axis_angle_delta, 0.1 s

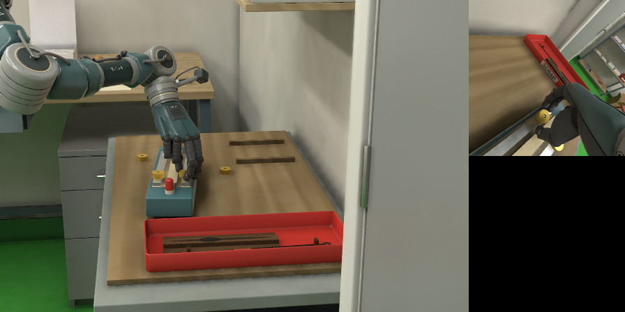R 478 -288 82, -1 1 -100, 41 -91 -1, 35, tips 15 21 124, 23 72 126, 6 71 125, -10 41 60, -22 41 54. Base. Camera 414 -1785 623, 10 94 -32, 99 -11 0

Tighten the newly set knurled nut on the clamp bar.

position: 0.1 0.0 0.0; rotation: -0.04 -0.04 1.00 7.0; gripper: 3.5; thumb: 0.0 0.0 0.0; index: 0.0 0.0 -0.1; middle: 0.1 0.1 0.0; ring: 0.0 0.0 0.4; little: 0.0 0.0 0.3
base: 0.0 0.0 0.0
